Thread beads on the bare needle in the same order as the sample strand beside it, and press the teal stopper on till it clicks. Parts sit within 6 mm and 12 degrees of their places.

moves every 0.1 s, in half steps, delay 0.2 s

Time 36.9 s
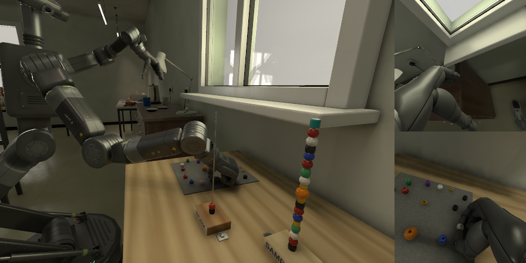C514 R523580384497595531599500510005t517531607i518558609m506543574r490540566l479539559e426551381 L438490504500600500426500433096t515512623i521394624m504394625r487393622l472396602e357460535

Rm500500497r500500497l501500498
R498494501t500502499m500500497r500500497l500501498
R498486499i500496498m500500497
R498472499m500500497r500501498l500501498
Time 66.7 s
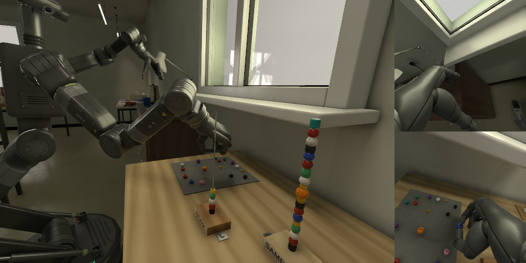C514 R514550378497595531599500511004t518533606i518558608m507545566r490542559l478540553e436545391 L438490504500600500426500433096t515512623i521394624m504394625r487393622l472396602e357460534

R506408430
R499410426
R490414424
R479418423
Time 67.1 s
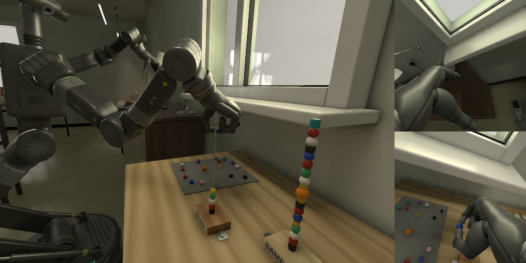C514 R517531364497595531599500511004t518533606i518558608m507545566r490542559l478540553e443531379 L438490504500600500426500433096t515512623i521394624m504394625r487393622l472396602e357460535

R473424422
R471444431
R475468447
R483492467
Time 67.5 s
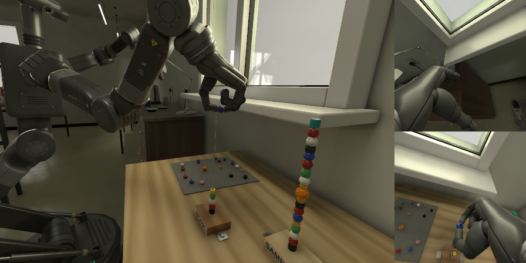C514 R514515348497595531599500511004t518533606i518558608m507545566r490542559l478540553e445516367 L438490504500600500426500433096t515512623i521394624m504394625r487393622l472396602e357460535

R490508484
R495510495
hold
hold
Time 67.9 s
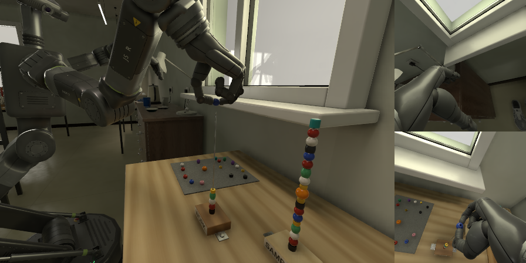C514 R510512340497595531599500511004t518533606i518558608m507545566r490542559l478540553e444513362 L438490504500600500426500433096t515512623i521394624m504394625r487393622l472396602e357460535

hold
R498500499
R499504498
R499508498
R498508501
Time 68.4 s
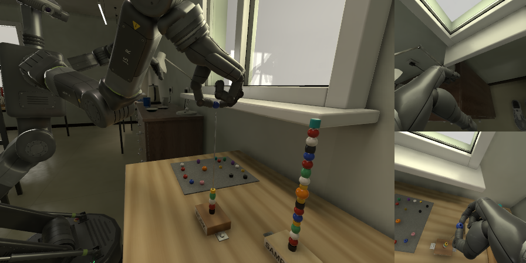C514 R510513340497595531599500511004t518533606i518558608m507545566r490542559l478540553e444513362 L438490504500600500426500433096t515512623i521394624m504394625r487393622l472396602e357460535

R498508501
R498506501
hold
hold
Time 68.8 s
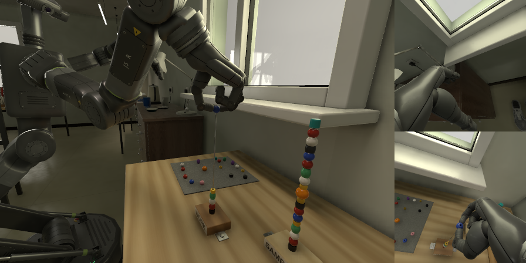C514 R510515339497595531599500511004t518533606i518558608m507545566r490542559l478540553e443514362 L438490504500600500426500433096t515512623i521394624m504394625r487393622l472396602e357460535

hold
R494522500
R494548500t500501500i501495498
R496578501502500501500
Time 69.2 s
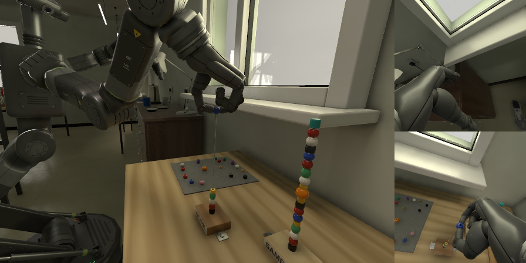C514 R510516339497595531599500511004t518533606i518558608m507545566r490542559l478540553e443515363 L438490504500600500426500433096t515512623i521394624m504394625r487393622l472396602e357460535

R498590501
R496600501502500499500
R496598501
R496598501e485544521
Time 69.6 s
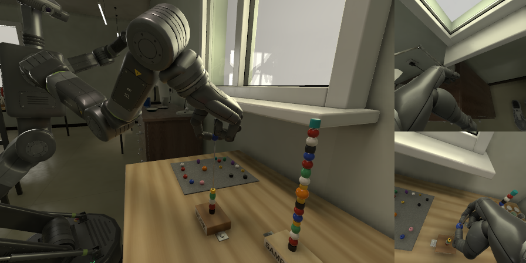C514 R510533339496595532599500511004t518533607i518558608m507545566r490542559l478540553e442523366 L438490504500600500426500433096t515512623i521394624m504394625r487393622l472396602e357460535

R498596501
R497580503
R497558503
R496528501
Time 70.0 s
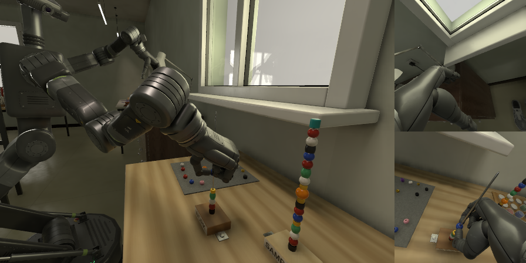C514 R510553339496594533599500511004t518533607i518558608m507545566r490542559l478540553e438533370 L438490504500600500426500433096t515512623i521394624m504394625r487393622l472396602e357460535

hold
hold
hold
R498496499i500498499
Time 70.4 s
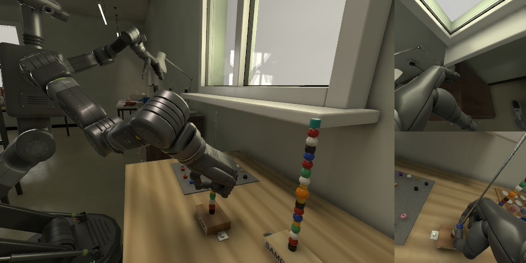C514 R510559339497595533599500511004t518533607i518558608m507545566r490542559l478540553e436536371 L438490504500600500426500433096t515512623i521394624m504394625r487393622l472396602e357460535

R497496495t501500500i500499500
R490492478t500499500i500501500
R478490463t500498500i500502500
R443496464t500497500i500502499
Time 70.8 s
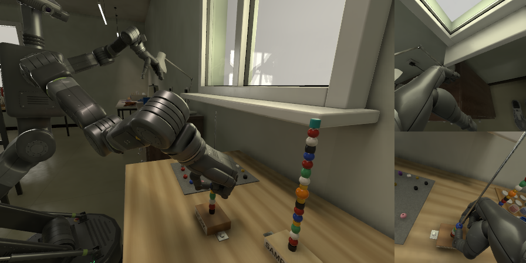C514 R510559338497595532599500511004t518533607i518559609m507545566r490542559l478540553e436536370 L438490504500600500426500433096t515512623i521394624m504394625r487393622l472396602e357460535

R410502481500502500500t499494500i499507499m500499503r500500502l500500502
R401508518500504500500t499492500i499509500m500499505r500498503
R418510555500504500500t499495500m500500505r500498503
R453512589501504502500m499500504r500499503l500500502
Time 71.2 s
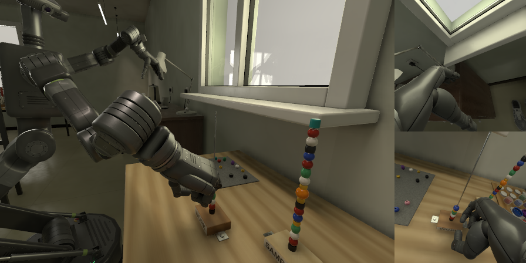C514 R497559332497595532600500509011t517528607i518564608m507544568r490541560l478540554e432539368 L438490504500600500426500433096t515512623i521394624m504394625r487393622l472396602e357460535

R487512607501506502500i500501500m499500503e489544590
R515510612501508502500r500500502e496530594
R528510613500508500500r500500502l500500502
R533506609500508500500
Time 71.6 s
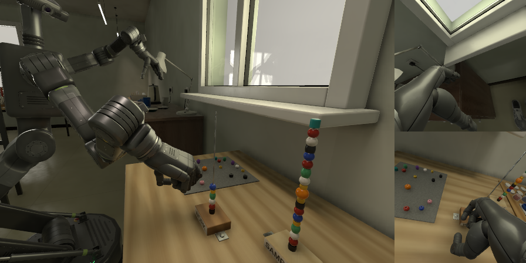C514 R489562347498595532600500506018t517524607i517569608m506544573r490540564l478540557e427552383 L438490504500600500426500433096t515512623i521394624m504394625r487393622l472396602e357460535

R535506609500508500500m500500501l501499502
R539506606500510500500
R541508605500510500500
R543506606499508498500e495496574
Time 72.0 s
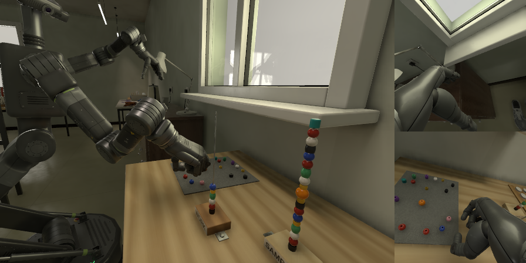C514 R497564373500595532600500499018t517524607i517569608m506544574r490540566l478540559e426555401 L438490504500600500426500433096t515512623i521394624m504394625r487393622l472396602e358460534

R544506604499508498500e496490571
R546506604500508500500
R546506602500506500500
R545506600499504498500
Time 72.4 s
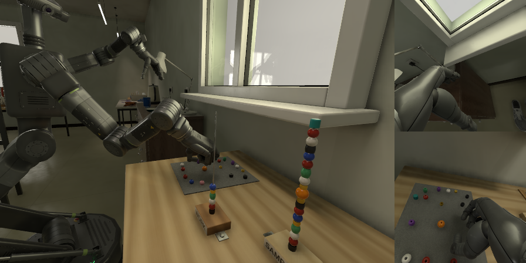C514 R507566394502595531600500492018t517524607i517569608m506544574r490540566l479539559e424555416 L438490504500600500426500433096t515512623i521394624m504394625r487393622l472396602e358460534

R545508600499504498500
R541510591
R534514574
R524516552
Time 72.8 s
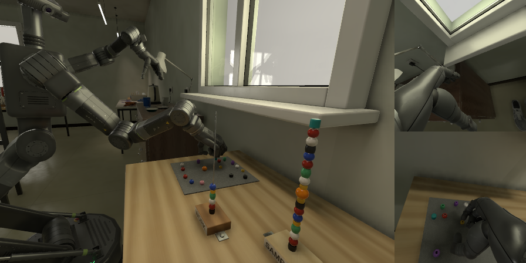C514 R517569415503595531599500489018t517524607i517569608m506544574r490540566l479539559e424552426 L438490504500600500426500433096t515512623i521394624m504394625r487393622l472396602e358460534

R512516530
R504508515
hold
hold
